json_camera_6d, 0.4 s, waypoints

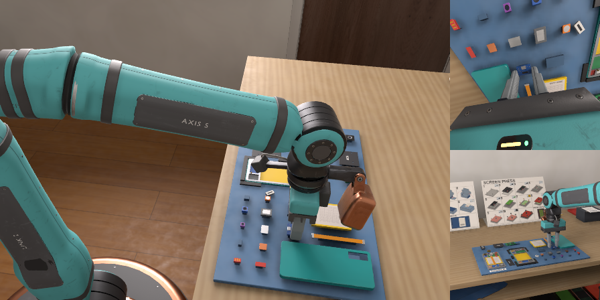R 138 147 820, -2 77 64, 15 -63 76, 27. Camera 666, 2 -77 -64
{"arm": {"position": [0.138, 0.147, 0.820], "rotation": [-0.989, -0.113, 0.099, 0.148, -0.629, 0.763], "gripper": 0.027}}

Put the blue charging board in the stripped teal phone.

{"arm": {"position": [0.091, 0.048, 0.917], "rotation": [-0.989, -0.113, 0.099, 0.148, -0.629, 0.763], "gripper": 0.025}}
